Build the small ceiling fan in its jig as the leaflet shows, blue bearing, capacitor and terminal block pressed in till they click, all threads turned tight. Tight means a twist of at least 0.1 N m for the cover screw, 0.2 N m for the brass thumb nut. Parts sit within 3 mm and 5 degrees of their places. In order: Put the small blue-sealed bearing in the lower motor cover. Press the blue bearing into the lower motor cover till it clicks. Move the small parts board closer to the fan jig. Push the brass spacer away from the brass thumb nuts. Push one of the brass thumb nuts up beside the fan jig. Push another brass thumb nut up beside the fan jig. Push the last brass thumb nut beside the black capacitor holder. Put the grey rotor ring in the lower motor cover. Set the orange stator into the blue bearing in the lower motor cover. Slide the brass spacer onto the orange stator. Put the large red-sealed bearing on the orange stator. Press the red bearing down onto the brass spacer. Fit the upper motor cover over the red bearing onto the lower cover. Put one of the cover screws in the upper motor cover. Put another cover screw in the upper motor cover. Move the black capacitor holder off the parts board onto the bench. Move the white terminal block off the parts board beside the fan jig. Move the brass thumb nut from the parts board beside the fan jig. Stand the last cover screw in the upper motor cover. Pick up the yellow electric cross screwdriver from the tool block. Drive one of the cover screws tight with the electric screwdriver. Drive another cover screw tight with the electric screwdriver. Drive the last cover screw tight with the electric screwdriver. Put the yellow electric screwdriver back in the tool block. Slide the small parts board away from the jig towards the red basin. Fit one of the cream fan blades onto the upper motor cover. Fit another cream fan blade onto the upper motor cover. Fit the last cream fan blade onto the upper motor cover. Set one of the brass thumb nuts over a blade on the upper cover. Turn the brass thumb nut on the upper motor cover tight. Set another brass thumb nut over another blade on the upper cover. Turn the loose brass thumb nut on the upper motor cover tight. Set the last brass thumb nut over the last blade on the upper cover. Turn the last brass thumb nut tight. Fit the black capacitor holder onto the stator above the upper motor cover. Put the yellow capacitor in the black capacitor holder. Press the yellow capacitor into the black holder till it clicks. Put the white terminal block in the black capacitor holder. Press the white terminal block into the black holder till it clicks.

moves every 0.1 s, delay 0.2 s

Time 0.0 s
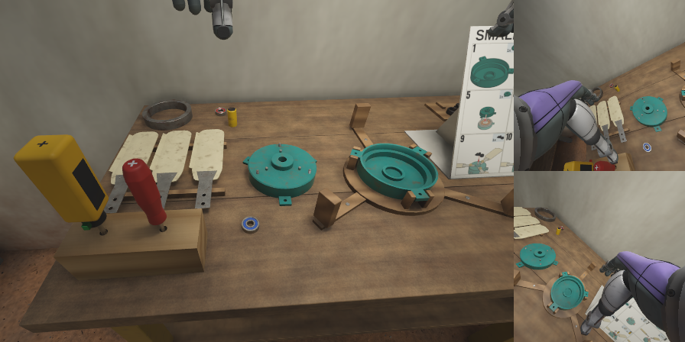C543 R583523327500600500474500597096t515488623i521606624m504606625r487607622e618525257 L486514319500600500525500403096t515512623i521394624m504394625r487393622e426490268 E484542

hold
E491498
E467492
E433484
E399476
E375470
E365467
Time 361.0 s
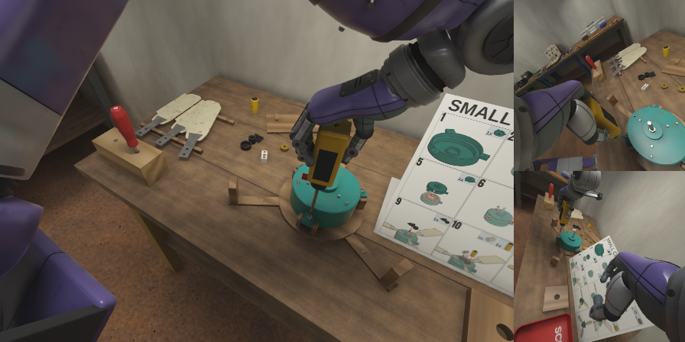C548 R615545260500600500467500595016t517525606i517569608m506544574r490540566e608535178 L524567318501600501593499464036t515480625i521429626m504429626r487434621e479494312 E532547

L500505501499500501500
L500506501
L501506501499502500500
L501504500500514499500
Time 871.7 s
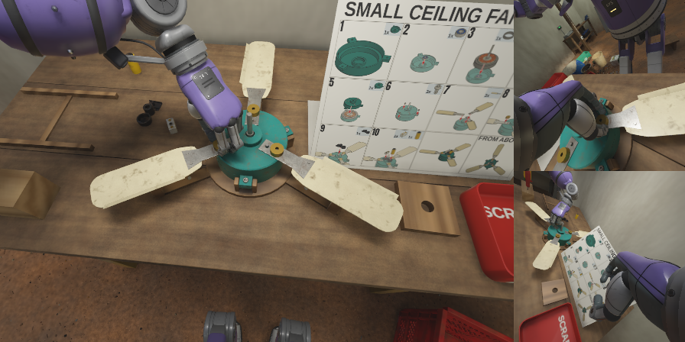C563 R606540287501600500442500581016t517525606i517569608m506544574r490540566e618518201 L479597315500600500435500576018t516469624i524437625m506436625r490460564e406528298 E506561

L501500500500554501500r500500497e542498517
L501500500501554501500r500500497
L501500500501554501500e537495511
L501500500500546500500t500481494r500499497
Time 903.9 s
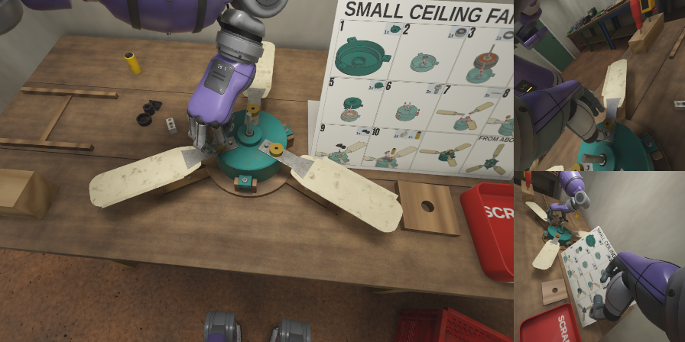C563 R606539287501600500441500581016t517525606i517569608m506544574r490540566e618518201 L479591315500600500555500583033t515477625i524429625m507429626r490460566e432525308 E506561

L492490507500491500500t500501500
L487499511500485500500e488497497
L480507515500478500500
L476509518500474500500
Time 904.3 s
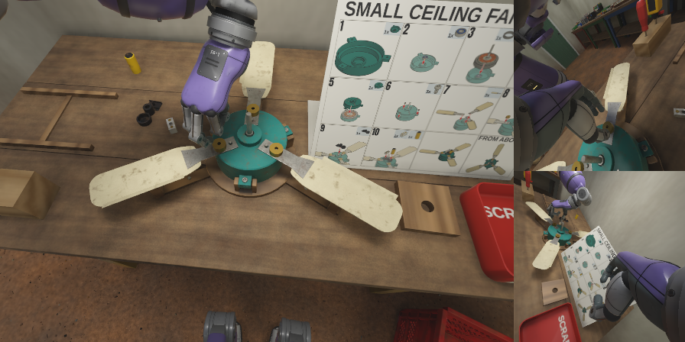C563 R606539287501600500441500581016t517525606i517569608m506544574r490540566e618518201 L477587317500600500547500588036t515478625i524428625m507428626r490460566e430523307 E506561

L473511520500471500500
L472512522500468500500
L471512523500467500500e478507491
L471512523500467500500e480506491
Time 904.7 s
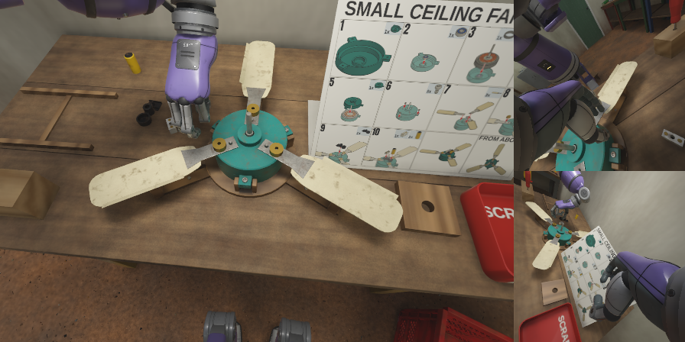C563 R606539286501600500442500581016t517525606i517569608m506544574r490540566e618518201 L467591325500600500511500599036t515479625i524428625m507428626r490460566e421525305 E506561

L470512524501467500500e481506491
L470513523500467500500
L470512523500468500500
L471512523500467500500
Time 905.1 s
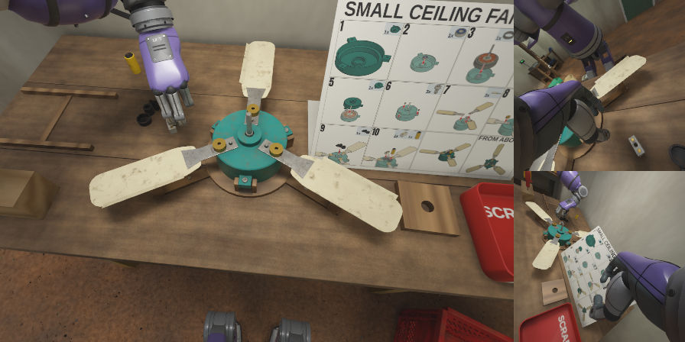C563 R606540287501600500442500581016t517525606i517569608m506544574r490540566e618518201 L455596335500600500463500593036t515479625i524428625m507428626r490460566e413529301 E506561

L472512523501468500500
L471512523501468500500
L472511521501470500500e489504493
L475510519500472500500
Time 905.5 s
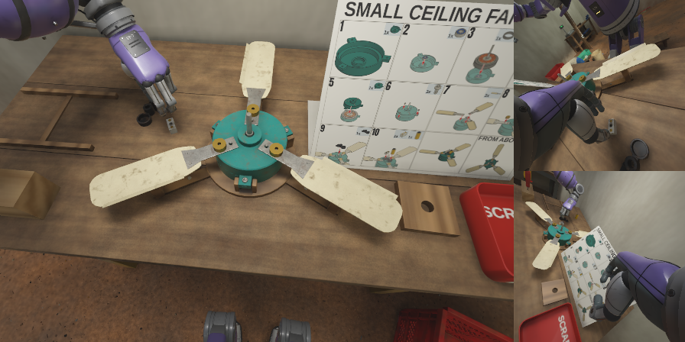C563 R606540287501600500442500581016t517525606i517569608m506544574r490540566e618518201 L443601344501600500425501566036t515479625i524428625m507428626r490460566e407533298 E506561

L480508516500477500500
L485507512500482500500
L489504509501487501500
L493503506501492501500
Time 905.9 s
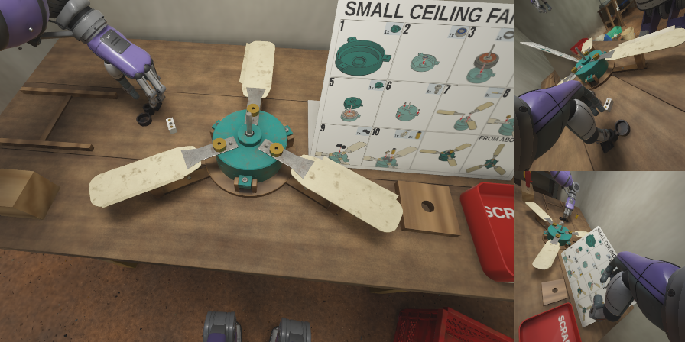C563 R606539287501600500442500581016t517525606i517569608m506544574r490540566e618518201 L434605352501600500406501534036t515479625i524428625m507428626r490460566e404536296 E506561

L496501503500496500500
hold
hold
hold
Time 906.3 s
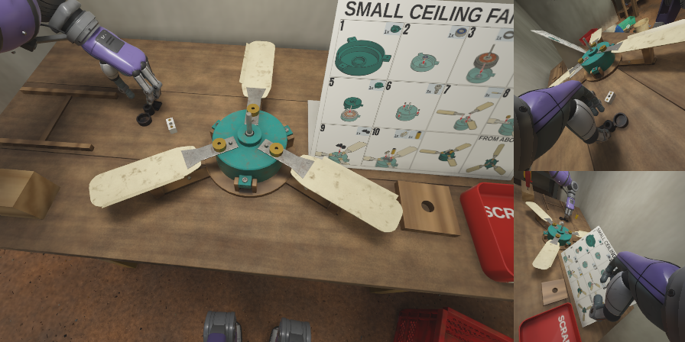C563 R606539287501600500442500581016t517525606i517569608m506544574r490540566e618518201 L431606354500600500403500523036t515479625i524428625m507428626r490460566e402537295 E506561

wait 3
L501508500
L501515500501500500500
L501519500
L500516501
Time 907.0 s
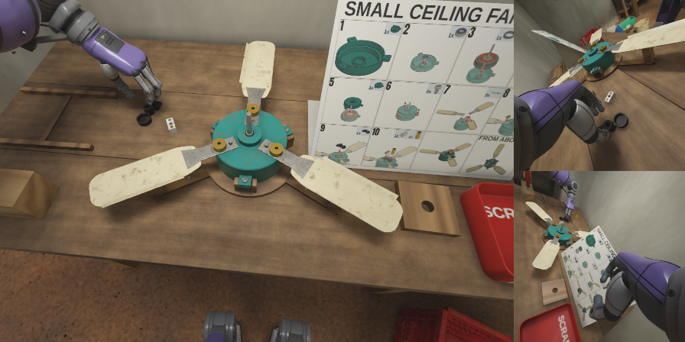C563 R606539287501600500441500581016t517525606i517569608m506544574r490540566e618518201 L431607354500600500403500524036t515479625i524428625m507428626r490460566e403537295 E506561

L500513500
L500510500
hold
hold
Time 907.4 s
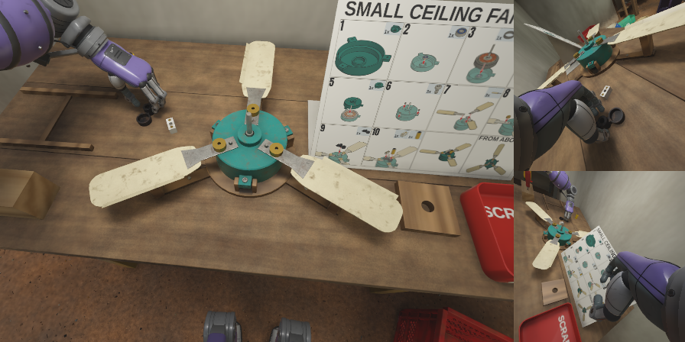C563 R606539287501600500442500581016t517525606i517569608m506544574r490540566e618518201 L431614354500600501403500524036t515479625i524428625m507428626r490460566e405541295 E506561

hold
L500500500t500494500i500506500m500506500
Lt500488500i500511500m500512500
Lt500493500i500507500m500507500
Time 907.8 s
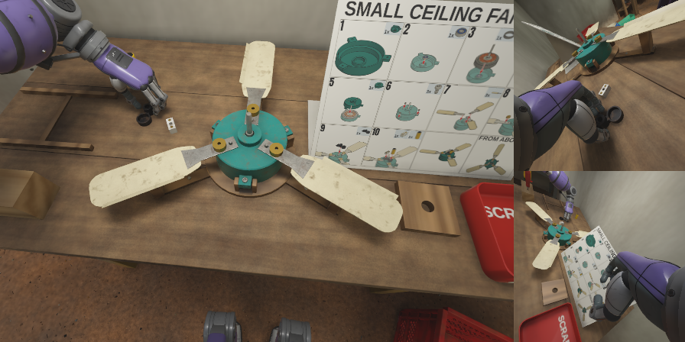C563 R606539287501600500442500581016t517525606i517569608m506544574r490540566e618518201 L431615354500600501403500524036t515479625i524428625m507428626r490460566e405542296 E506561

Lt501494498i500503499m500503498r500500499
Lt500499500i500502500m500503500r500499500
Lt500497500i500504500m500504500
Lt500499500i500501500m499500500
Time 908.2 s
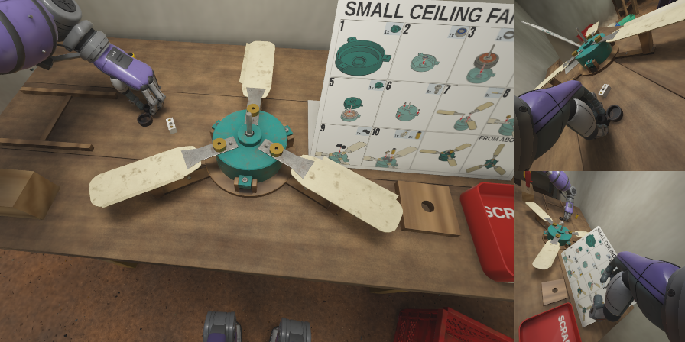C563 R606539287501600500442500581016t517525606i517569608m506544574r490540566e618518201 L431615354500600501403500524018t515469624i524436625m507437625r490460566e405542296 E506561

Lt501493498i499502499m500501499r500500498
Lt502487496i499504498m500503498r500500497
Li499506498m500504498
Lt501488497i499508498m499506498r500500497
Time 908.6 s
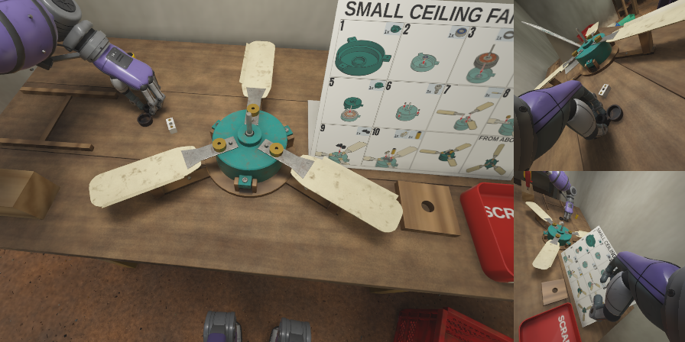C563 R606539287501600500442500581016t517525606i517569608m506544574r490540566e618518201 L431615354500600501403500524016t515468624i524437625m506438625r490459565e405542296 E506561

Lr500500497
Li499509498m500506498
Lt501488496r500500497
hold
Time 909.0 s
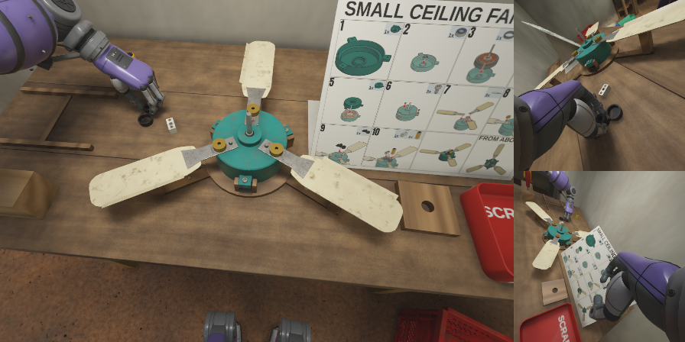C563 R606539287501600500442500581016t517525606i517569608m506544574r490540566e618518201 L431615354500600501403500524014t515467624i524438625m506439625r490459561e405542296 E506561

L500498500
L500493500r500499497
L502487499500499500500
L505481497500496500500e487484494
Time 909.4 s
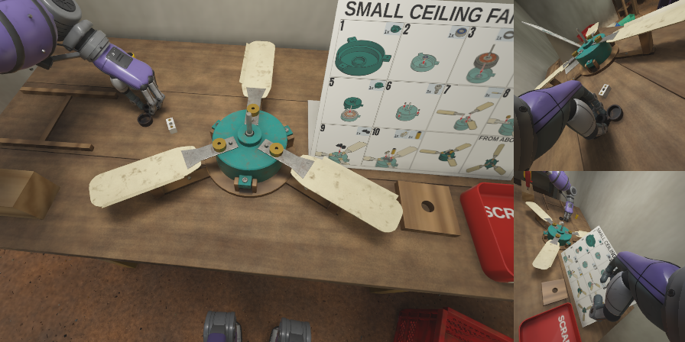C563 R606539287501600500442500581016t517525606i517569608m506544574r490540566e618518201 L431614354500600501403500524013t515467624i524438626m506440625r490459559e405542296 E506561

L512478494500490500500r500499499
L521478489500483500500
L529478484500477500500
L535475481500473500500
